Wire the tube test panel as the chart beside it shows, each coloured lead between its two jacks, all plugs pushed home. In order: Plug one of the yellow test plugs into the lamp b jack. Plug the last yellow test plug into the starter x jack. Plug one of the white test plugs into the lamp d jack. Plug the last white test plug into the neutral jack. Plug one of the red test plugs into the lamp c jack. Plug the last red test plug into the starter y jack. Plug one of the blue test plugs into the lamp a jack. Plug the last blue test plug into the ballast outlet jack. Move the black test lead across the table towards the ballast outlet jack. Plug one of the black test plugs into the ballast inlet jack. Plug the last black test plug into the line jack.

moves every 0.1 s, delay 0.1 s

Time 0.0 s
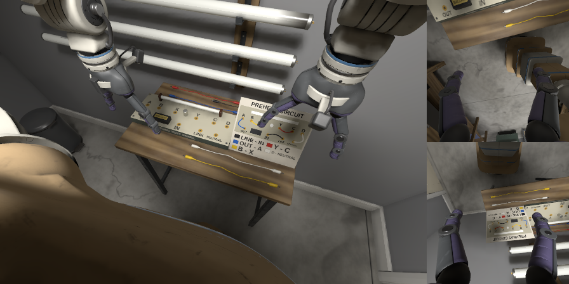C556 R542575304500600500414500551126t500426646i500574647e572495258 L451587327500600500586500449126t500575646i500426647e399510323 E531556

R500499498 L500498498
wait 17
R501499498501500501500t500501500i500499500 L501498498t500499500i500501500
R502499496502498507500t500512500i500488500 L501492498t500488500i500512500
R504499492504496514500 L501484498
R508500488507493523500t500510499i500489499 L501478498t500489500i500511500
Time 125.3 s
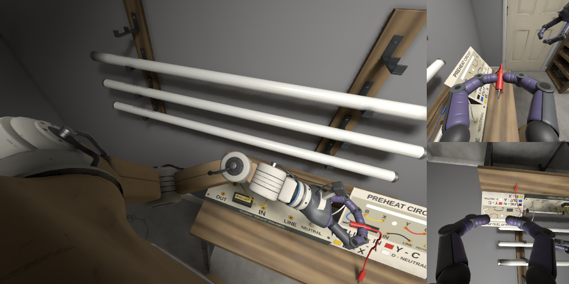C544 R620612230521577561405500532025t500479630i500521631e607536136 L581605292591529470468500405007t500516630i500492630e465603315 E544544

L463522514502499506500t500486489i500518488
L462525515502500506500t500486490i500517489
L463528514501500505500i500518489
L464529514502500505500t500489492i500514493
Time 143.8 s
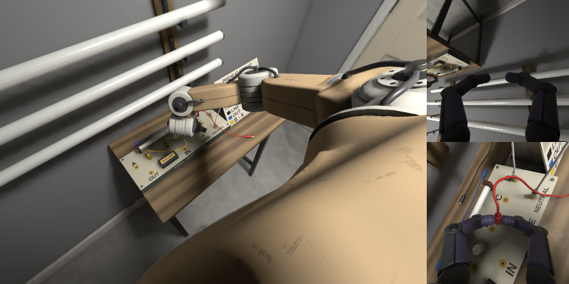C556 R482650377507573567590524464006t500488630i500511630e529575339 L381609236481577562404500470024t500521630i500480630e391530142 E458556

R516506527513491477500
R512504518509494484500
R507501509505497492500
Rt500515490i500477484
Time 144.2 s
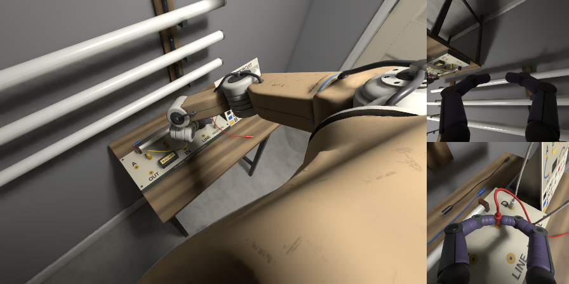C556 R488652387518558579597501477006t500488630i500511630e520574335 L381609236481577562404500470024t500521630i500480630e391530142 E458556

R502499500501499499500t500511493i500482489
Rt500507496i500487493
hold
R502500499
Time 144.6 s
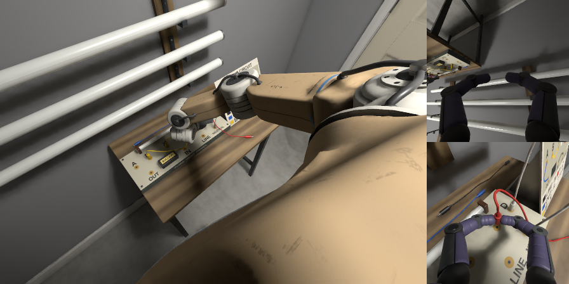C556 R488652387519556580598500478006t500488630i500511631e520575334 L381609236481576562404500470024t500521630i500480630e391530142 E458556

R502502499t500508495
R502505499
R501507499
R501508499501500500500
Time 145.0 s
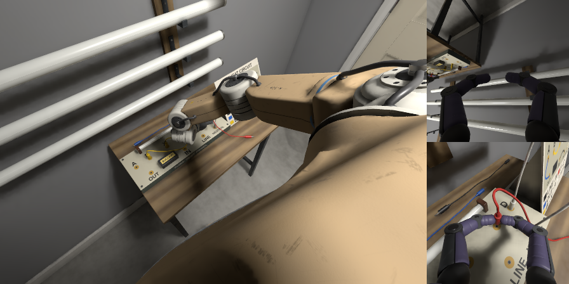C556 R488654387519556580597500478006t500488630i500511631e519575334 L381609236481576562404500470024t500521630i500480630e391530142 E458556

R501508499
R502507500
hold
hold
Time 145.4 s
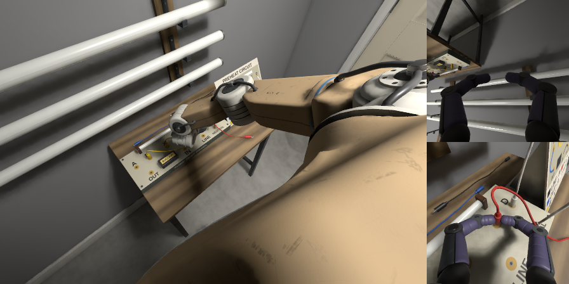C556 R488657387519555581597500478006t500488630i500511631e518577332 L381609236481576562404500470024t500521630i500480630e391530142 E458556

Rt500509495i500485491
Rt500511493i500482489
Rt500513492i500480487
R501502499t500515490i500477484
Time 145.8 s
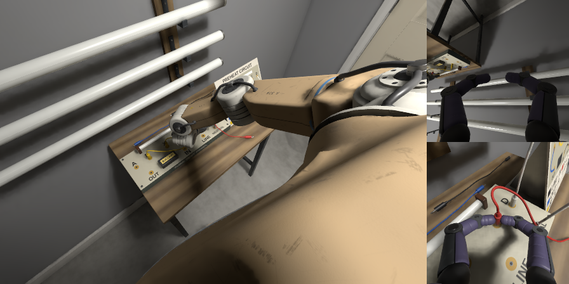C556 R488657387519556581597500478006t500488630i500511631e518577332 L381609236481576562404500470024t500521630i500480630e391530142 E458556

R501505498501500499500t500516489i500475482
R501508498
R501507498
R502507498
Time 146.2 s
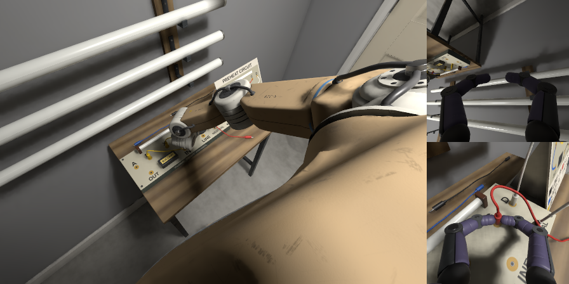C556 R488659387519554582597499478006t500488630i500511631e516578330 L381609236481576562404500470024t500521630i500480630e391530142 E458556

R502507499
R502507499
hold
hold
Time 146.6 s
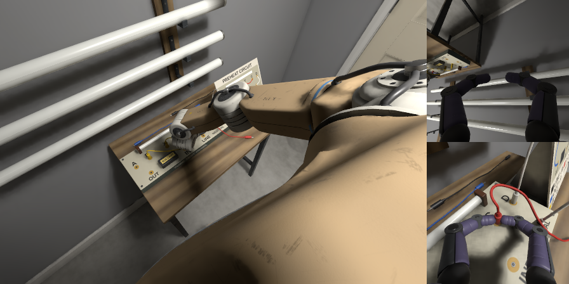C556 R488660388519554582597499478006t500488630i500511631e516579329 L381609236481576562404500470024t500521630i500480630e391530142 E458556

R502501499t500509495i500485491
R502499500500500500500t500501500i500498500
Rt500498500i500502500
Rt500496500i500504500
Rt500492500i500508500
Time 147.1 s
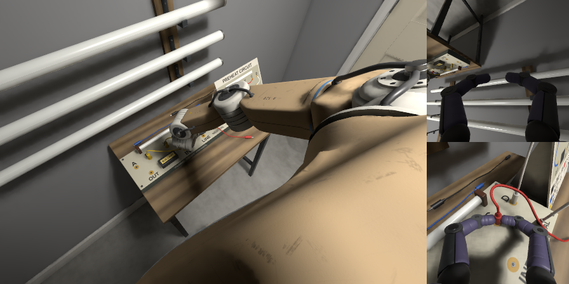C556 R488660387519554582597499478008t500488630i500512631e516579329 L381609236481576562404500470024t500521630i500480630e391530142 E458556

Rt500492500i500508500
Rt500496500i500505500
Ri500501500
Rt500502500i500498499
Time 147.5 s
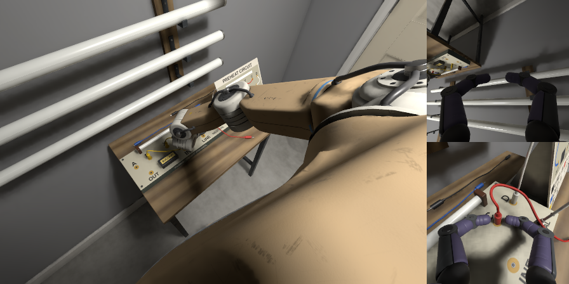C556 R488660387519554582597499478024t500479630i500520631e516579328 L381609236481577562404500470024t500521630i500480630e391530142 E458556

R501498499
R501497498i500499500
R500494494
R499492490
R499490485
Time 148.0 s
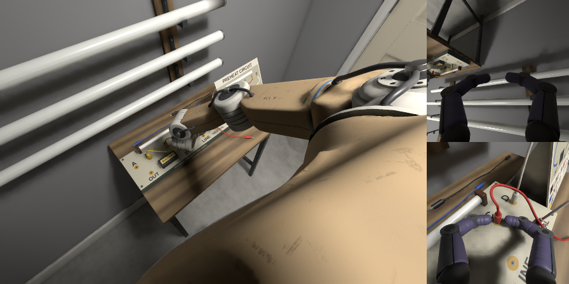C556 R488659386519554582597499478020t500481630i500518631e516579329 L381609236481577562404500470024t500521630i500480630e391530142 E458556

R498488482
R498486481500502501500
R498485482501504503500t500496500i500504500
R501485491503511510500
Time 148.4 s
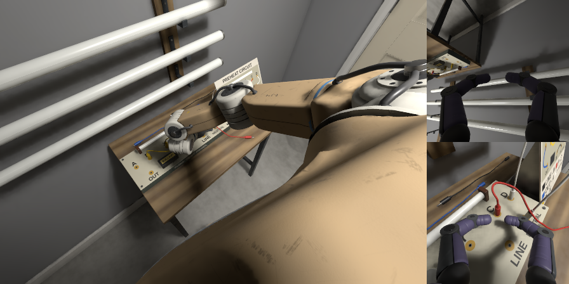C556 R486655379519555582597500477020t500481630i500518631e517579330 L381609236481576562404500470024t500521630i500480630e391530142 E458556

R505486499504519518500t500496500
R509485504506525525500
R511484506507528529500
R512484506508530530500
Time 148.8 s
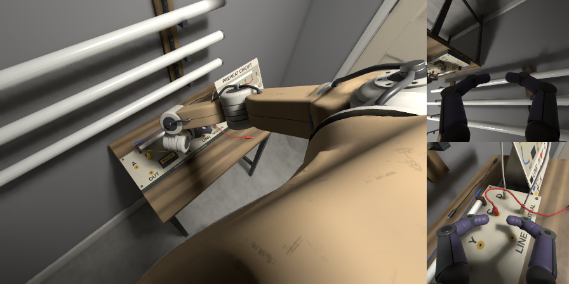C556 R487649378525556579587522457028t500477630i500522631e519580330 L381609236481576562404500470024t500521630i500480630e391530142 E458556

R513484505509531530500
R514486505509531530500
R515487505510530529500
R515488504510530528500
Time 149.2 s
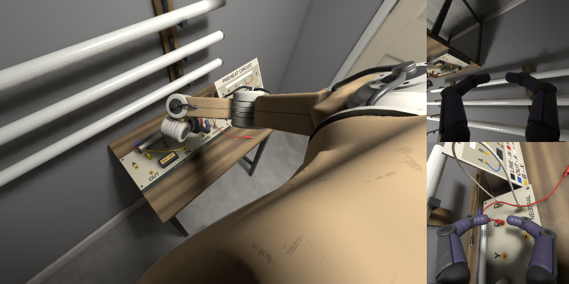C556 R492644380533560573545558432029t500477630i500522631e525584330 L381609236481576562404500470024t500521630i500480630e391530142 E458556

R516489503510531527500
R517489502511531528500
R518489502512532527500
R519490502512532526500
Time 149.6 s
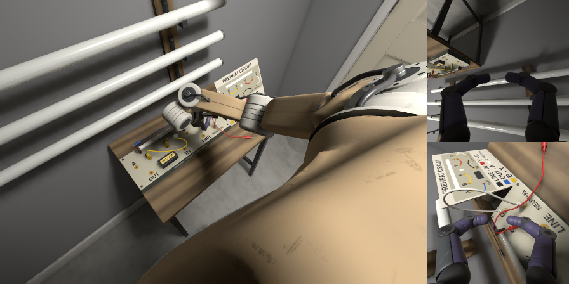C556 R498640381539564566487575435029t500477630i500522631e532588329 L381609236481576562404500470024t500521630i500480630e391530142 E458556

R520491502512532525500
R522493502512532524500
R523494502513532523500
R525496501513533523500
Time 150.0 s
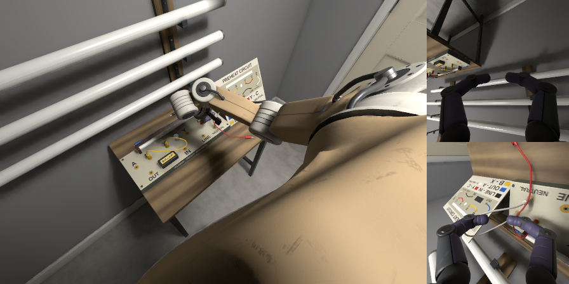C556 R506636382544569558437569465029t500477630i500522631e539592327 L381609236481576562404500470024t500521630i500480630e391530142 E458556

R527498500514535522500
R528501499514535521500
R529503498515535520500
R530506497515535518500
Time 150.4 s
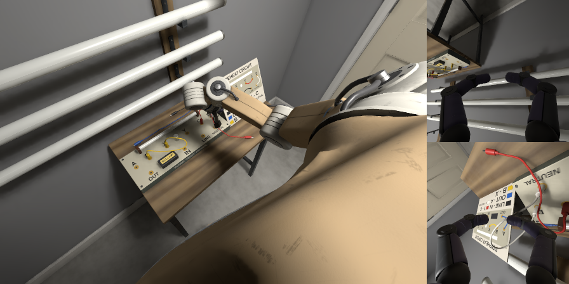C556 R516636382547573549413546514029t500477630i500522631e547595325 L381609236481576562404500470024t500521630i500480630e391530142 E458556

R530507496514535517500
R529507496514534516500
R528507495513533516500
R522506495510525512500
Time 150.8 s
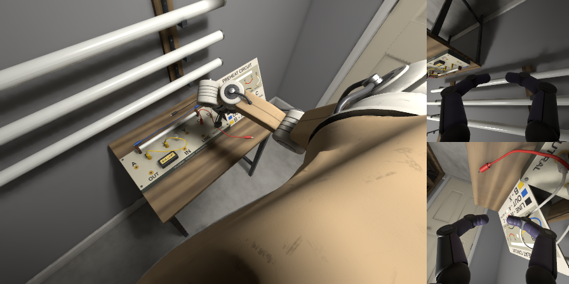C556 R528639381550576540424517563029t500477630i500522631e556596323 L381609236481576562404500470024t500521630i500480630e391530142 E458556

R516504496507517508500
R509501498504509504500
hold
hold
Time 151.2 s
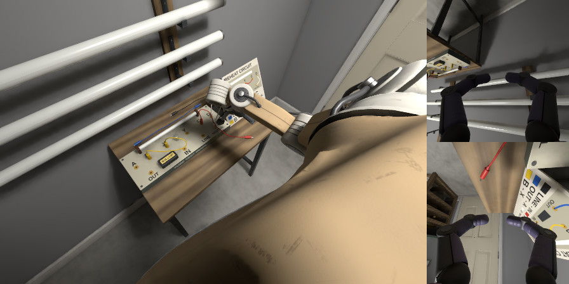C556 R534641379550579535443500582029t500477630i500522631e560597321 L381609236481576562404500470024t500521630i500480630e390530142 E458556

hold
B496501500
B485502500
B470503500
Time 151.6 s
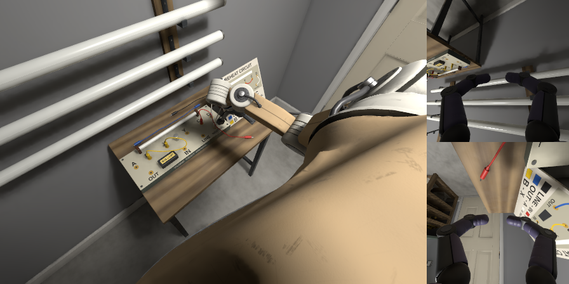C556 R535641379551579535443500582029t500477630i500522631e561597320 L381609236481577562404500470024t500521630i500480630e391530141 E458556

B459503500
B459504500
B468503500
B484502500
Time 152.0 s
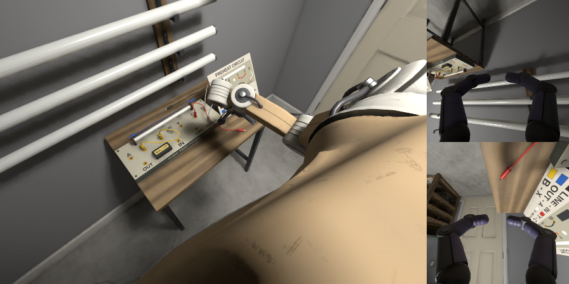C556 R535641379550579535443499582029t500477630i500522631e560598320 L381608235481576562404500470024t500521630i500480630e390529142 E458556

hold
hold
hold
hold
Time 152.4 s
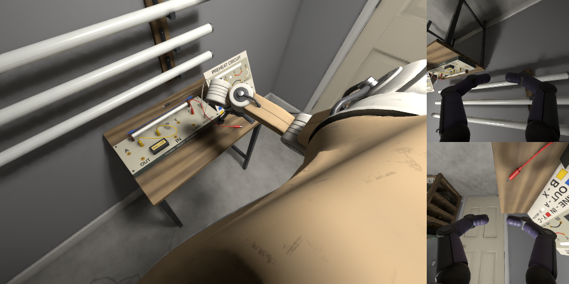C556 R534641379551579535443500582029t500477630i500522631e560597320 L381609236481577562404500470024t500521630i500480630e391530142 E458556

hold
hold
hold
hold
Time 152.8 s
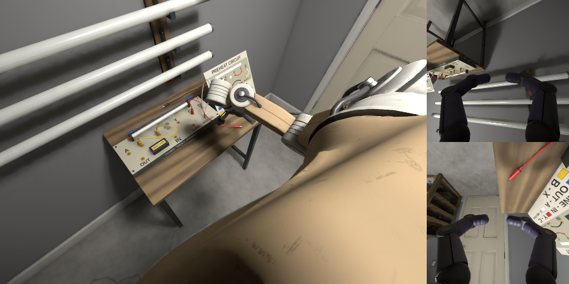C556 R534641379551579535443500582029t500477630i500522631e560597321 L381609236481576562404500470024t500521630i500480630e390530142 E458556

hold
R501500500
R498506503500499500500
R493515508500498500500
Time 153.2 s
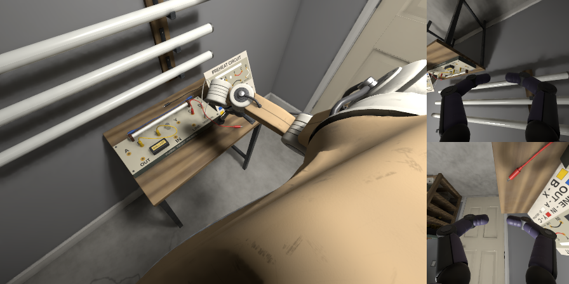C556 R534641379551579535443500582029t500477630i500522631e560597321 L381609236481576562404500470024t500521630i500480630e391530142 E458556

R488525513500497500500
R485531516500496500500
R488526514500496501500
R492519510
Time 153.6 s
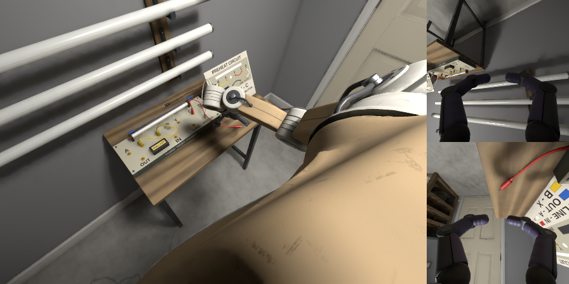C556 R530651384550578537440501580029t500477630i500522631e555595325 L381609236481577562404500470024t500521630i500480630e390530142 E458556

R496510505500498501500
hold
hold
hold
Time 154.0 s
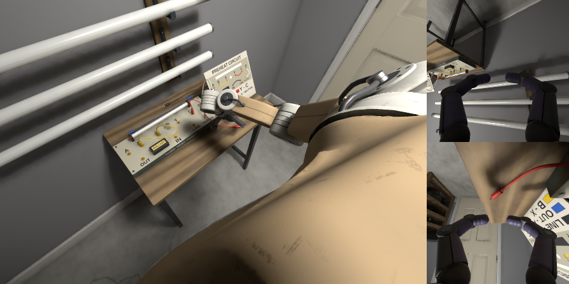C556 R527656387549579538438501579029t500477630i500522631e552593327 L381609236481576562404500470024t500521630i500480630e391530142 E458556

R502507500501501500500
R504516501501503500500
R505524502501504500500
R505527502501503500500
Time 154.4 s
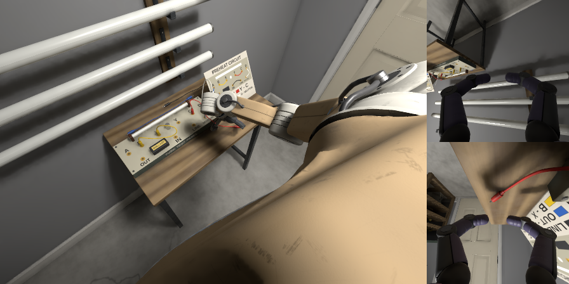C556 R528659387550578538440500580029t500477630i500522631e551593327 L381609236481577562404500470024t500521630i500480630e391530142 E458556

R504524501
R503517501
R502513500500500501500
R502509500
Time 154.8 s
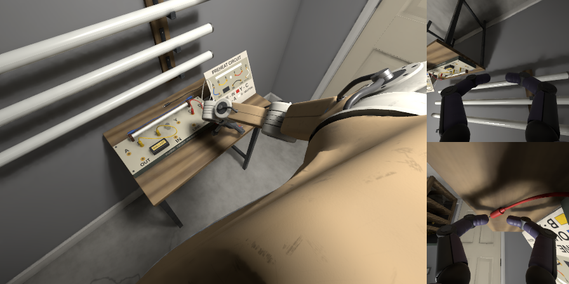C556 R530669388551578537442500582029t500477630i500522631e546592328 L381609236481577562404500470024t500521630i500480630e391530142 E458556

hold
R501502499
Rt500506501i500495501
hold
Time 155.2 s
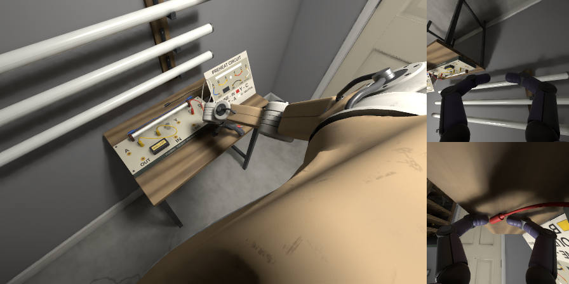C556 R530671389551578537443499582029t500477629i500522630e544592328 L381609236481576562404500470024t500521630i500480630e391530142 E458556

hold
Ri500495500
Ri500495500
Rt500497500i500495500
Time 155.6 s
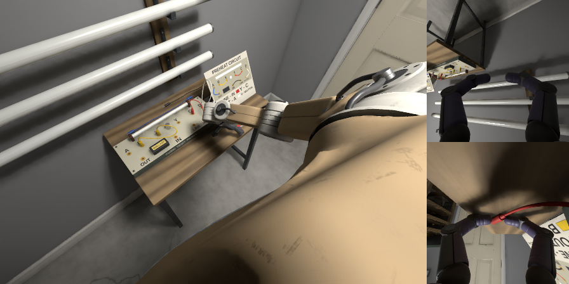C556 R529671389551578537443499582019t500482630i500518630e544592328 L381609236481576562404500470024t500521630i500480630e391530142 E458556

Ri500496501
Rt500497501i500496501
Ri500496501
Ri500496501
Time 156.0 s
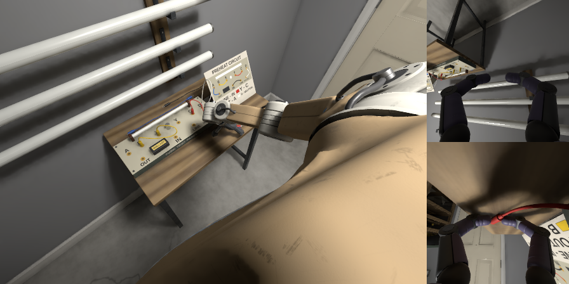C556 R529671389551578537443499582016t500481629i500513630e544592328 L381609236481576562404500470024t500521630i500480630e391530142 E458556

Ri500496500
Ri500496500
Ri500496500
Rt500502500i500498499
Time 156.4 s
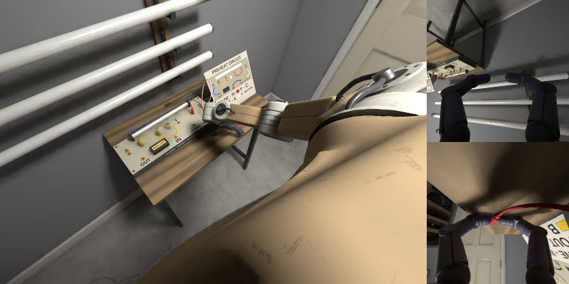C556 R529671389551578537443499582012t500481629i500509630e544592328 L381609236481576562404500470024t500521630i500480630e391530142 E458556

Rt500505500i500496498
Rt500506499i500493496
hold
Rt500506499i500492497
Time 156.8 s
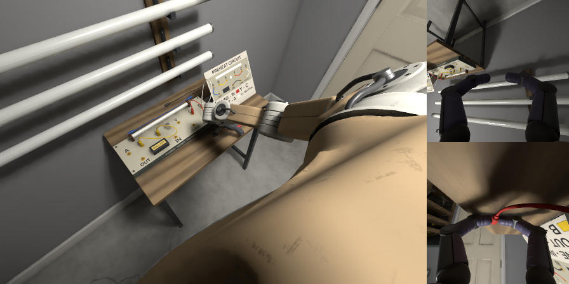C556 R529671388551578537443499582008t500483628i500508629e544592328 L381609236481576562404500470024t500521630i500480630e391530142 E458556

hold
hold
Rt500506498
R501497500t500510496i500487492
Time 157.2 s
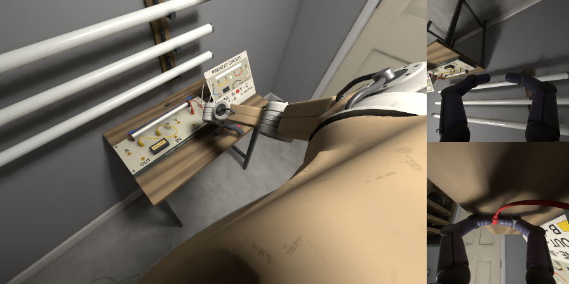C556 R530671388551578536443499582007t500483629i500507630e544592328 L381609236481576562404500470024t500521630i500480630e391530142 E458556

R500489500t500515492i500480485
R494480501501501502500t500516490i500478483
R484472501502502506500t500514492i500481487
R472466503502504511500i500480487
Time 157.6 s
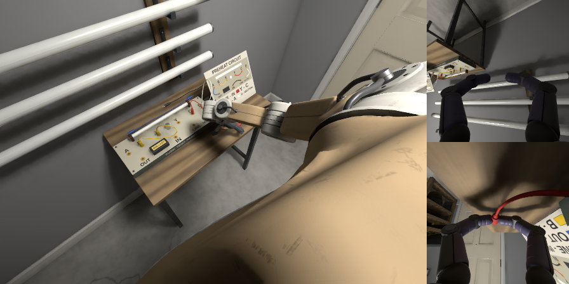C556 R528668388550578537443498582007t500484630i500507630e546592328 L381609236481577562404500470024t500521630i500480630e391530142 E458556

R464461504503505513500t500516491i500478485
R458458505503506516500t500517489i500476482
R457459504503507517500
R455461504503509520500
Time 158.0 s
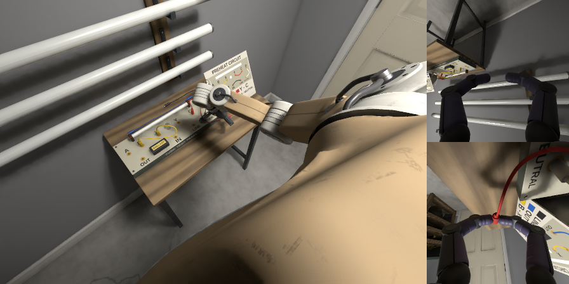C556 R514653390538585537449486585006t500485630i500508631e545593327 L381609236481577562404500470024t500521630i500480630e391530142 E458556

R453465504504510522500
R452472503503511525500t500516490i500477483
R449477502502513530500t500518489i500475481
R454485500500514531500
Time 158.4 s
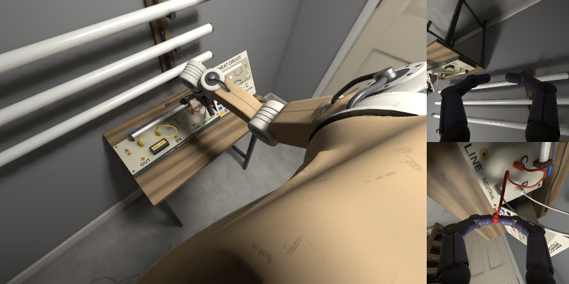C556 R494639392515592537469469590006t500485630i500508631e537592326 L381609236481577562404500470024t500521630i500480630e391530142 E458556

R458491499499516532500
R463499498498516533500i500474480
R469506497496516533500
R474513496495516534500
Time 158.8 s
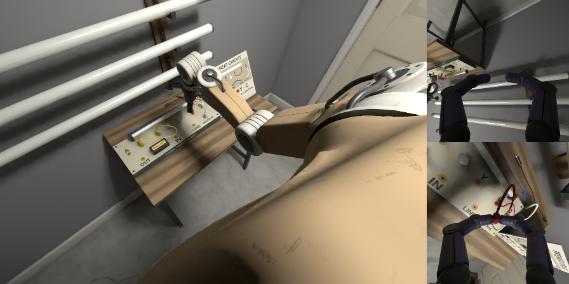C556 R475636391481592536504464593006t500485631i500508631e529594319 L381609236481577562404500470024t500521630i500480630e391530142 E458556

R479520495494515533500e481508469
R483527494493514532500e483504473
R486532493492513531500e486500482
R489530493493511528500
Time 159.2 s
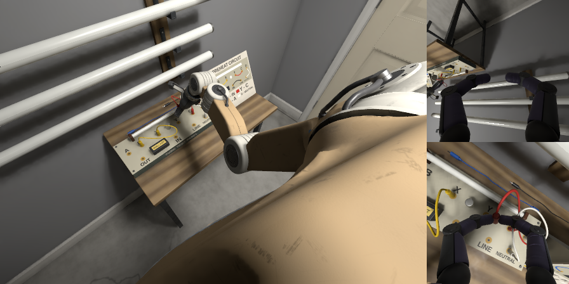C556 R464643390449579535537483591006t500485631i500508631e521597307 L381609236481577562404500470024t500521630i500480630e391530142 E458556

R493524494495508521500
R496515496497505514500
Rt500516489i500476482
R501500499500500502500t500513492i500481487
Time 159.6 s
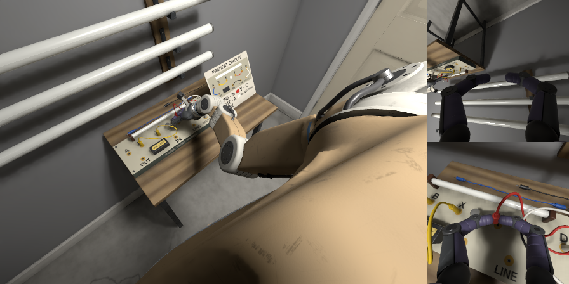C556 R460653388432563537551505586006t500485631i500508631e519597305 L381609236481576562404500470024t500521630i500480630e391530142 E458556

Rt500509495i500486492
R501499500
hold
R501498500
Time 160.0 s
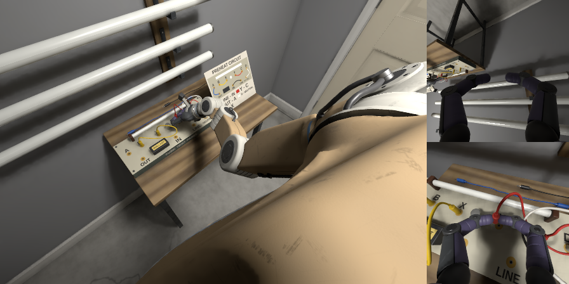C556 R460653388431562537551505586006t500485631i500508631e519597305 L381609236481576562404500470024t500521630i500480630e391530142 E458556

hold
R502500500501499500500
R503502501503497499500
R503503502504496498500
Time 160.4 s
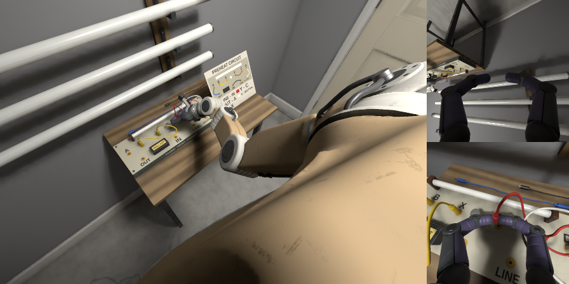C556 R460654388431562537550504587006t500485631i500508631e519597306 L381609236481576562404500470024t500521630i500480630e391530142 E458556

R503504501503497498500
R503504501503497498500
R503505501503497498500
R503505501
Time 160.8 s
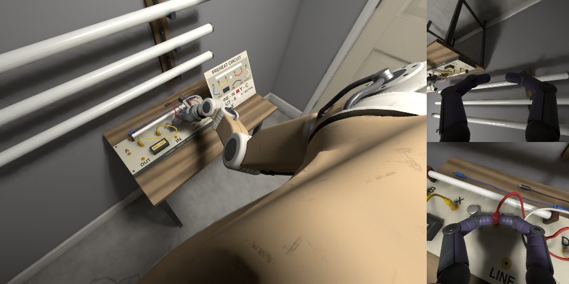C556 R460656389431562536546498589006t500485631i500508631e521597307 L381609236481576562404500470024t500521630i500480630e391530142 E458556

R502506500
R501504499
R501503499t500511493i500483489
Rt500513492i500481487
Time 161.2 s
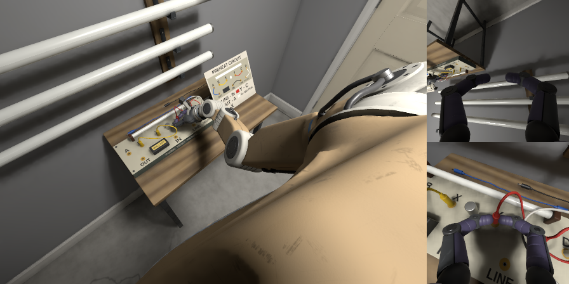C556 R460657389431562537545497589006t500485631i500508631e522597309 L381609236481576562404500470024t500521630i500480630e391530142 E458556

Rt500514491i500479485
Rt500516490i500477483
Rt500518488i500474480
R502502499501500500500
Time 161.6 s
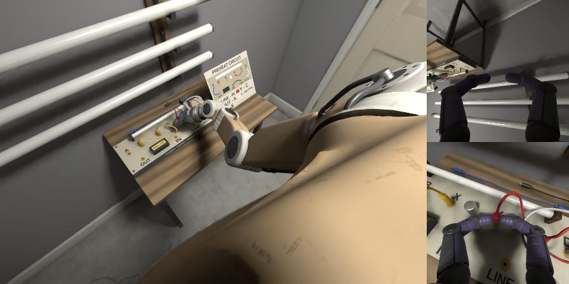C556 R461658389431563536545497589006t500485631i500508631e522597309 L381609236481576562404500470024t500521630i500480630e391530142 E458556

R502505499502500501500
R502508499502500501500
R503509499
R503509499
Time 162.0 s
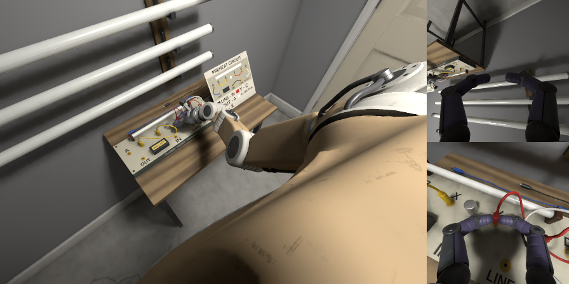C556 R460659389430561538545495589006t500485631i500508631e523597310 L381609236481576562404500470024t500521630i500480630e391530143 E458556

R502508500
R502506500
hold
hold
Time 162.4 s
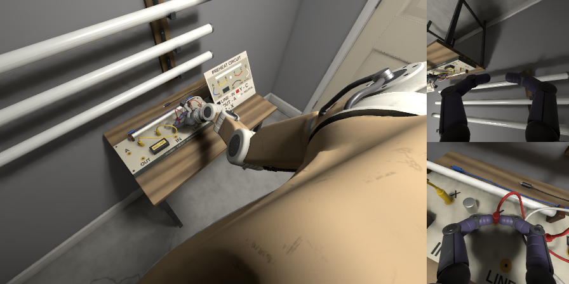C556 R460660389430561538544495589006t500485631i500508631e523597311 L381609236481576562404500470024t500521630i500480630e390531143 E458556

R502502499
R501499499500500500500t500515490i500478484
Rt500506496i500493493
R501499499t500497499i500507498
